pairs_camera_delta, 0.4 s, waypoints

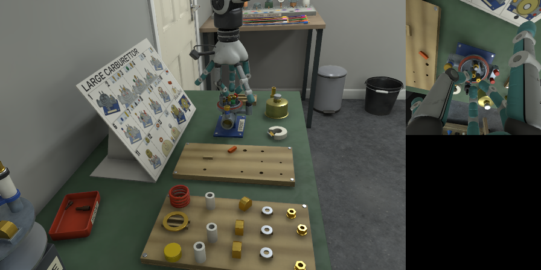R 82 -136 923, 8 85 51, 74 -39 54, 23, tips 0 -17 147, 108 -35 134, 11 17 147, -13 17 147, -113 -37 129. Base. Camera 492, -7 -85 -51

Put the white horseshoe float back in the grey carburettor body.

position x=-1 y=-5 z=-4 rotation rx=-0.1 ry=+0.0 rz=+0.0 grip=-5 thumb thumb_x=+0 thumb_y=+0 thumb_z=+0 index index_x=+6 index_y=-2 index_z=-6 middle middle_x=-1 middle_y=-3 middle_z=+0 ring ring_x=+2 ring_y=-3 ring_z=+0 little little_x=+0 little_y=+0 little_z=+0 | base forward=+0 left=+0 turn_left=+0.0
